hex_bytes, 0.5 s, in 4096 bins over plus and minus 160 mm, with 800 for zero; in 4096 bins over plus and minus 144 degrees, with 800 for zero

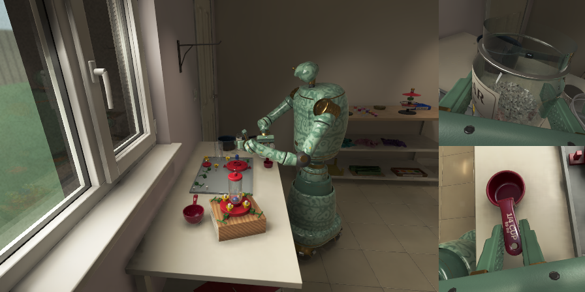R 289 663 1513, 0 82 -57, -100 1 1, 20. L 128 585 1540, -22 21 95, 98 1 22, 78. Base. Camera 1525, -1 37 93, 100 4 0

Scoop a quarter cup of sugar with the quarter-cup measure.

8A18815B37E6800827FFFA7F78C80380C7E7835628800800800
